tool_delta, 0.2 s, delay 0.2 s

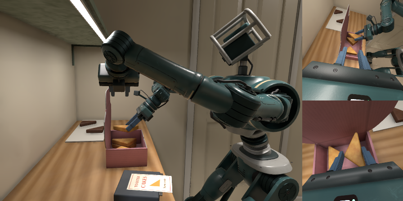R -97 258 863, -70 70 -10, -14 0 99, 54. L -101 76 635, -11 60 79, 99 1 13, 34. Base. Camera 1224, 0 16 99, 100 -2 0

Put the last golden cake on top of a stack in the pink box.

R493499513496500504498 L500500500 B500500500
